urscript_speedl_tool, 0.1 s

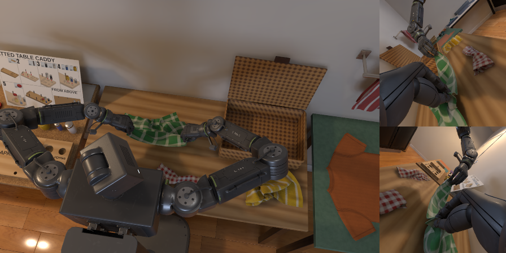R -9 1259 573, -25 97 4, -96 -25 14, 0, tips 13 32 105, 17 42 106, 7 41 106, -10 38 102, -23 40 92. L -262 1260 610, 25 97 -3, -96 25 12, 0, tips 10 -32 105, 17 -40 105, 2 -41 106, -11 -38 102, -24 -40 92. Base. Camera 1420, 1 89 45, 100 -1 0

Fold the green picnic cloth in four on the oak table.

speedl(in_tool([-0.018, 0.016, -0.099, -0.21, -0.01, -0.01]), a=5) # right
rq_move(255) # right
set_thumb([0.000, 0.000, 0.000]) # right
set_index([0.000, 0.000, 0.000]) # right
set_middle([0.000, 0.000, 0.000]) # right
set_ring([0.000, 0.000, 0.000]) # right
set_little([0.000, 0.000, 0.000]) # right
speedl(in_tool([-0.020, -0.022, -0.088, 0.29, -0.01, 0.01]), a=5) # left
rq_move(255) # left
set_thumb([0.000, 0.000, 0.000]) # left
set_index([0.000, 0.000, 0.000]) # left
set_middle([0.000, 0.000, 0.000]) # left
set_ring([0.000, 0.000, 0.000]) # left
set_little([0.000, 0.000, 0.000]) # left
set_base([0.000, 0.000, 0.00])
